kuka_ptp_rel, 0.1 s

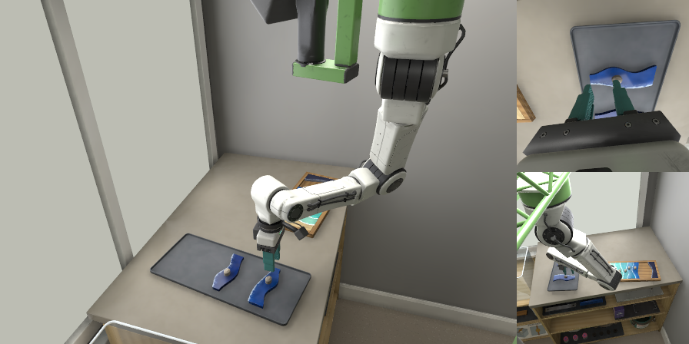R joints 77 31 -138 126 21 -101 54, 580 122 66, 0 0 -100, -27 96 0, 37. Torso joints 594. Base. Camera 145 760 802, 51 -70 -50, -82 -57 -4

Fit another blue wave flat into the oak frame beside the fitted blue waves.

PTP_REL {A1 -1.83, A2 -0.36, A3 0.60, A4 -0.43, A5 0.09, A6 -0.15, A7 3.11}
